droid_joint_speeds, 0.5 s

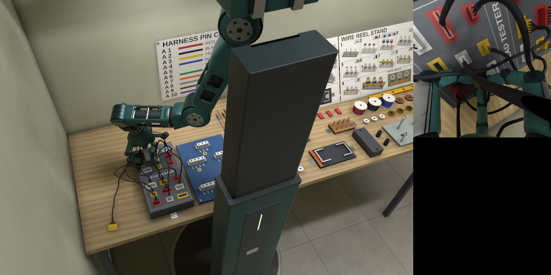R joints -60 13 70 -20 -104 -70, 229 271 835, -31 7 -95, -53 82 23, 22, tips 0 -22 136, 16 9 130, -16 9 137. Torso joints 828. Base. Camera -630 386 1924, 61 -26 -75, -38 -93 2

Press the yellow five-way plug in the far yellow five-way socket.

[0.00, -0.01, 0.01, 0.00, 0.00, 0.00, 1.00, 0.000, 0.010, -0.003, -0.002, -0.002, 0.010, 0.008, -0.006, -0.005, 0.000, 0.000, 0.000, 0.000]
